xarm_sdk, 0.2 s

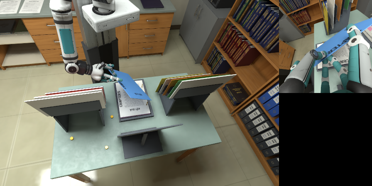R 410 -132 236, 31 80 -51, 13 -56 -82, 0, tips 0 -7 146, 89 -29 145, 6 5 146, -5 5 146, -89 -29 145. Base. Camera 990 -401 978, -43 37 -82, 56 83 8
arm.set_servo_cartesian([410.3, -131.8, 235.6, -121.9, -16.1, -11.4])
arm.set_gripper_position(0)
arm.move_thumb(0.0, -7.3, 145.7)
arm.move_index(88.9, -29.2, 145.3)
arm.move_middle(5.8, 5.0, 146.2)
arm.move_ring(-5.0, 5.0, 146.1)
arm.move_little(-88.7, -28.9, 145.0)
base.move(0.0, 0.0, 0.0)

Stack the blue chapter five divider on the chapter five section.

arm.set_servo_cartesian([393.4, -131.3, 210.0, -115.2, -14.0, -19.9])
arm.set_gripper_position(61)
arm.move_thumb(0.0, 11.8, 131.8)
arm.move_index(88.6, -29.2, 145.5)
arm.move_middle(-10.2, -9.9, 131.2)
arm.move_ring(9.0, -10.5, 132.1)
arm.move_little(-89.5, -29.7, 145.1)
base.move(0.1, -0.1, 0.0)
